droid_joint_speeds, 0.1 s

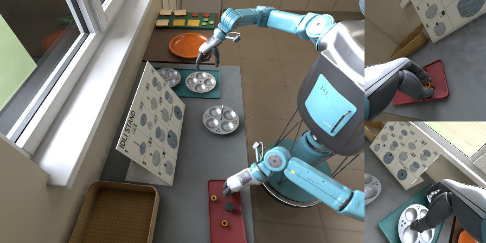R joints 55 72 -30 113 67 -73 41, 536 -366 161, 2 16 -99, 100 -9 1, 48, tips 15 0 124, 21 93 125, 6 34 76. L joints 83 39 -84 98 35 -72 74, 619 183 29, 5 1 -100, -99 -13 -5, 14, tips 15 -30 124, 24 -59 126, 7 -59 125. Torso joints 211. Base. Camera 840 401 810, -13 -59 -80, -97 26 -3

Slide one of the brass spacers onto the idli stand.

[0.00, 0.00, 0.00, 0.00, 0.00, 0.00, 0.00, 0.50, 0.000, 0.000, 0.000, 0.000, 0.000, 0.000, 0.000, 0.000, 0.000, 0.02, 0.00, 0.01, 0.02, 0.01, -0.03, 0.00, 1.00, 0.000, -0.029, -0.011, -0.004, 0.012, -0.005, -0.005, 0.011, -0.007, 0.000, 0.000, 0.000, 0.00]
